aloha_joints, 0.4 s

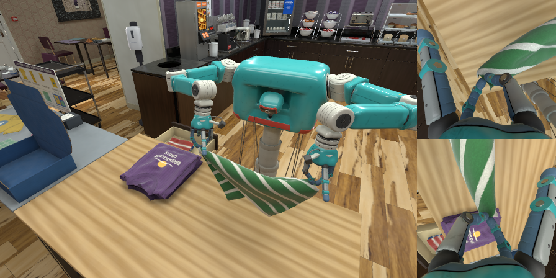R joints 84 43 -62 90 -99 92 -66, 534 -138 1100, 22 3 -97, 62 -78 11, 0, tips 0 -4 121, 96 0 108, 0 9 122, -95 0 110. L joints 81 62 -66 96 -92 89 -15, 521 271 1094, 17 0 -99, 39 -92 7, 0, tips 0 4 122, 95 0 109, 0 -9 122, -96 0 108. Torso joints 510. Base. Camera 1112 254 1590, -71 -44 -55, -51 86 -2
[1.419, 1.081, -1.147, 1.676, -1.600, 1.551, -0.263, 0.00, 0.000, 0.004, 0.122, 0.095, 0.000, 0.109, 0.000, -0.009, 0.122, -0.096, 0.000, 0.108, 1.471, 0.745, -1.086, 1.565, -1.723, 1.607, -1.154, 0.00, 0.000, -0.004, 0.121, 0.096, 0.000, 0.108, 0.000, 0.009, 0.122, -0.095, 0.000, 0.110, 0.510, 0.000, 0.000, 0.000]

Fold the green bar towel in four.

[1.401, 1.077, -1.154, 1.681, -1.615, 1.534, -0.260, 0.00, 0.000, -0.001, 0.119, 0.097, 0.000, 0.108, 0.000, 0.000, 0.117, -0.096, 0.000, 0.108, 1.455, 0.743, -1.095, 1.574, -1.737, 1.592, -1.147, 0.00, 0.000, 0.001, 0.119, 0.096, 0.000, 0.109, 0.000, -0.001, 0.117, -0.097, 0.000, 0.109, 0.510, 0.000, 0.000, 0.000]
